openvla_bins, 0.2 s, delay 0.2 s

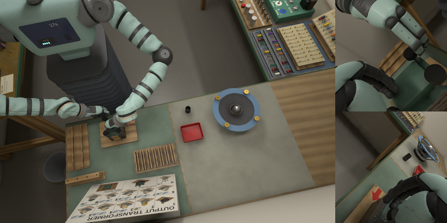R -332 18 1054, 7 38 92, 98 -21 1, 28, tips 14 20 104, 20 60 105, 5 61 105. L -254 79 1023, 6 37 93, 98 -21 2, 27, tips 12 -19 104, 20 -58 105, 5 -59 105. Base. Camera 1097, -7 -37 -93

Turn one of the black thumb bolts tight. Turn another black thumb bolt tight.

134 138 124 128 128 128 87 128 128 128 128 128 128 128 127 128 135 138 124 128 128 128 87 129 128 128 128 128 128 128 128 128 128 128 128
